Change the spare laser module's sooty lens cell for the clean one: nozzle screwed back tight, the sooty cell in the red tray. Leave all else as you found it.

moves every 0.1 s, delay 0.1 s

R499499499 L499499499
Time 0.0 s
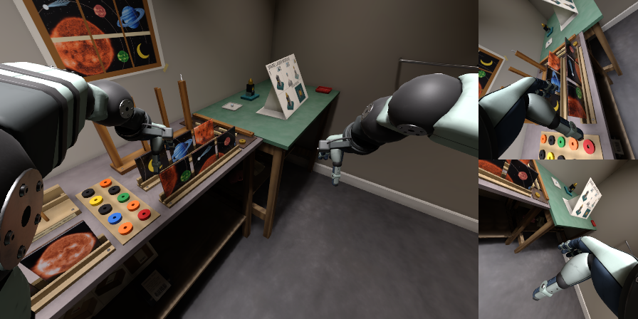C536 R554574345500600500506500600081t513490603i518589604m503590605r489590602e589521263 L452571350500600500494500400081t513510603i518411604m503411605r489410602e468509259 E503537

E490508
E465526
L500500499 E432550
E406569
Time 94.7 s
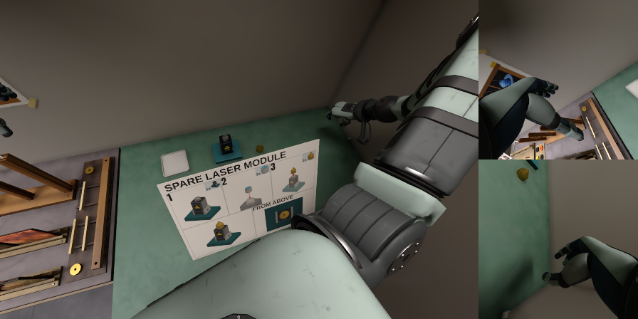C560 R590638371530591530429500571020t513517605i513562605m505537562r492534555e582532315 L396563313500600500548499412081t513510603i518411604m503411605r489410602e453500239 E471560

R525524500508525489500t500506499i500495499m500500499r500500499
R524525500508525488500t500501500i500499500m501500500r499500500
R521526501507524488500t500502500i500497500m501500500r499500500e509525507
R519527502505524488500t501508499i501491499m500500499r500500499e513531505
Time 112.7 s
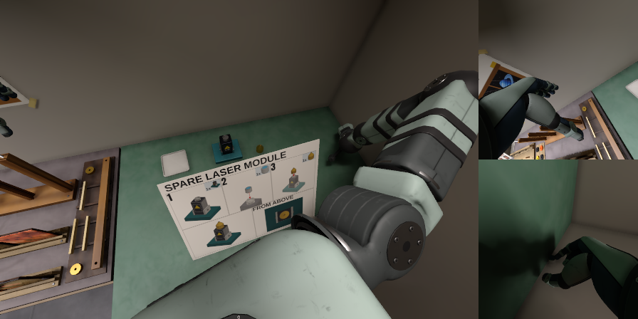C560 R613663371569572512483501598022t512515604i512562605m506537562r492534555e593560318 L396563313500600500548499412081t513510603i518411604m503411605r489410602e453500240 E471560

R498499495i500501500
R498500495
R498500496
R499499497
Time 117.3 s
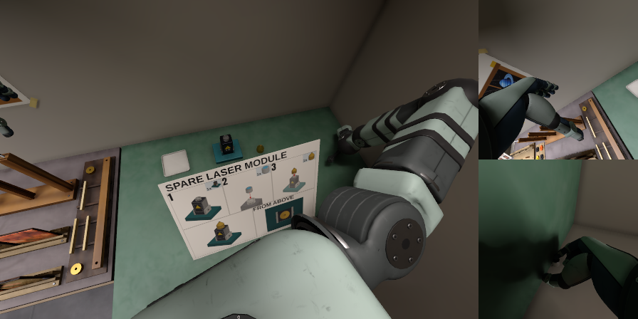C560 R613666373568572512482500598022t512515604i513563605m506537562r492534555e595563317 L396564313500600500548499412081t513510603i518411604m503411605r489410602e453500240 E471560

R502499504i498503500
Ri499502500
hold
hold
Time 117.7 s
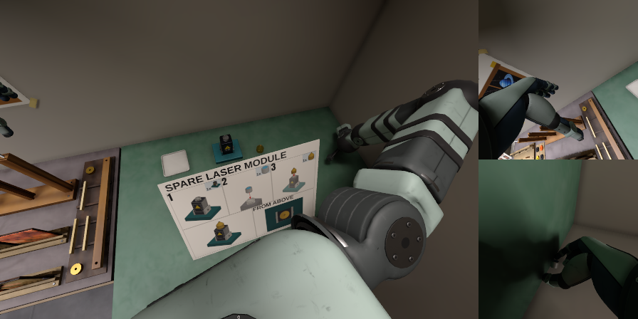C560 R613666374569572512482501598022t512515604i513562605m506537562r492534555e595564317 L396563313500600500548500412081t513510603i518411604m503411605r489410602e453500240 E471560

hold
Ri499504501
R501498500
R499498504500499500500
R497499508500498500500i500505500
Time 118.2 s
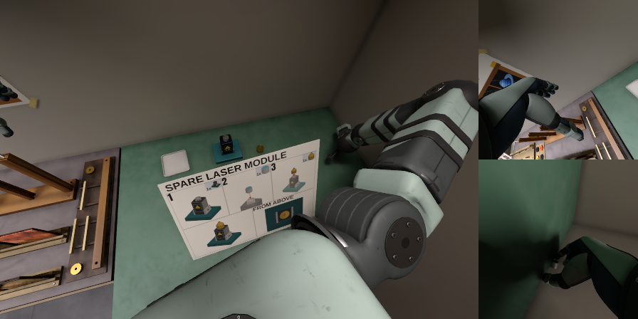C560 R613666375568572512482501598022t512515604i512563606m506537562r492534555e595564317 L396563313500600500548500412081t513510603i518411604m503411605r489410602e453500240 E471560

R496499510500498500500
R496499510500498500500
R496498508i500499500e499505502
R497498506i500497500
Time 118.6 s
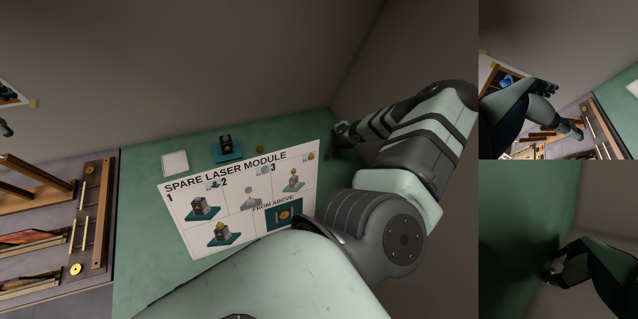C560 R611666379568572514479501598024t512515604i512567605m506537562r492534555e594565318 L396563313500600499548499412081t513510603i518411604m503411605r489410602e453500239 E471560

R498499504
R498498504
R498499504
R498499504
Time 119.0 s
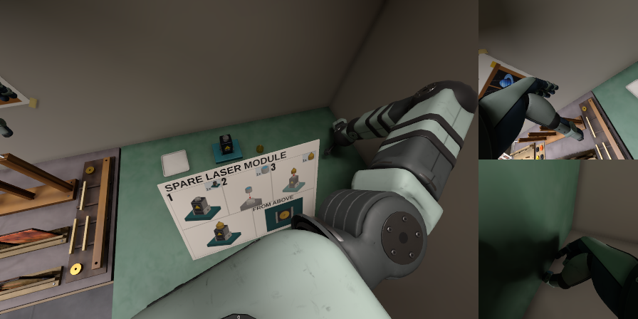C560 R611666382568572514479501598023t512515604i512564605m506537562r492534555e593566319 L396563313500600500548500412081t513510603i518411604m503411605r489410602e453500240 E471560

R499499503
R499498502
hold
hold
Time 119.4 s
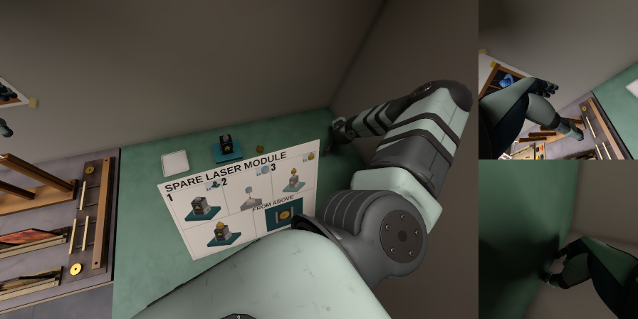C560 R610666383568572514479501598023t512515604i512564605m506537562r492534555e592566320 L396563313500600500548499412081t513510603i518411604m503411605r489410602e453500239 E471560

hold
hold
hold
hold
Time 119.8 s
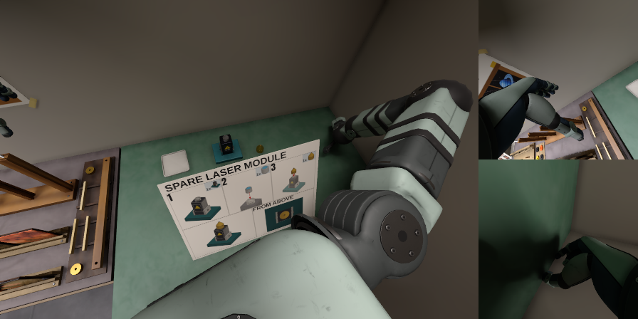C560 R610666383568572514479501598022t512515604i512564605m506537562r492534555e592566320 L396563313500600500548499412081t513510603i518411604m503411605r489410602e453500240 E471560

R500498499
hold
hold
hold
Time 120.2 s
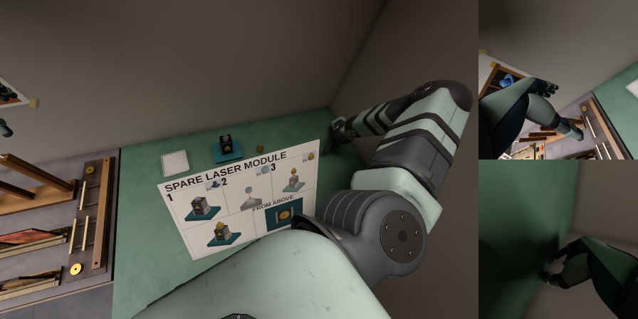C560 R610666383568572514479501598022t512515604i512564605m506537562r492534555e592566320 L396563313500600500548499412081t513510603i518411604m503411605r489410602e453500240 E471560

hold
R498498499
R497498499
R497498501
R497499503
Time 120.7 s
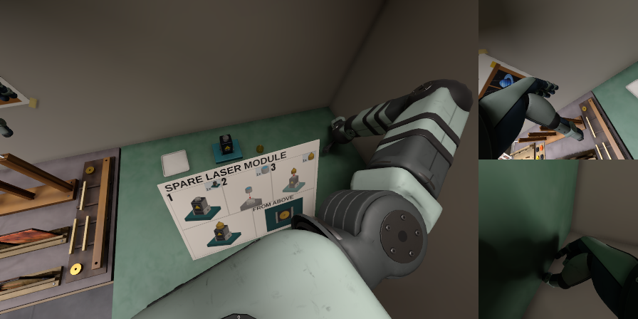C560 R610666383568572514479501598022t512515604i512564605m506537562r492534555e592566320 L396563313500600500548499412081t513510603i518411604m503411605r489410602e453500240 E471560

R498499505
R499499505
R499498505
R499498504
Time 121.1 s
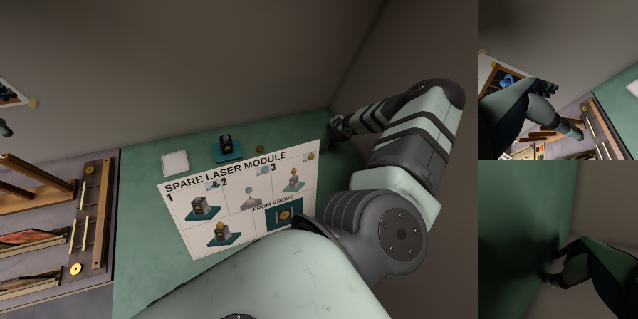C560 R609666386568572514479501598023t513515604i512564605m506537562r492534555e590566322 L396563313500600500548499412081t513510603i518411604m503411605r489410602e453500239 E471560

R499499504
R499499504
hold
R499498500
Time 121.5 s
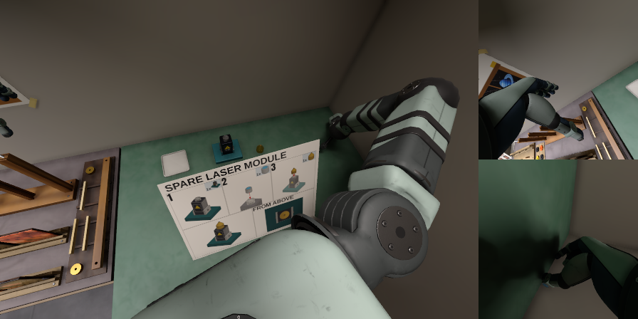C560 R609666388568572514479501598023t513515604i512564605m506537562r492534555e589567323 L396563313500600500548499412081t513510603i518411604m503411605r489410602e453500239 E471560

Rt500499500
hold
hold
hold
